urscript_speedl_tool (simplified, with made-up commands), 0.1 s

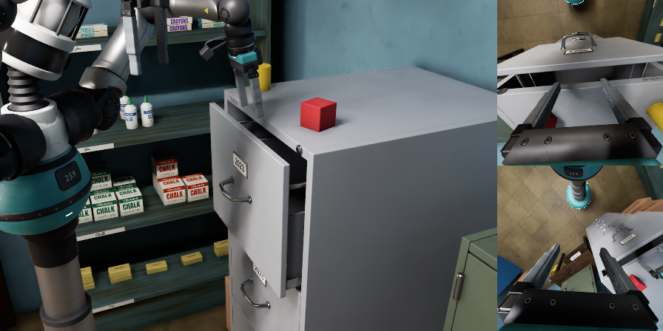R -178 208 891, 0 100 0, 37 0 93, 80. L 3 376 1143, 15 99 7, -40 0 92, 80. Camera 1837, 0 42 91, 100 1 0

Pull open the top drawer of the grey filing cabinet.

right: speedl(in_tool([0.000, 0.000, 0.000, 0.00, 0.00, 0.00]), a=5)
right: rq_move(0)
left: speedl(in_tool([-0.003, -0.001, 0.164, 0.00, 0.00, 0.00]), a=5)
left: rq_move(0)
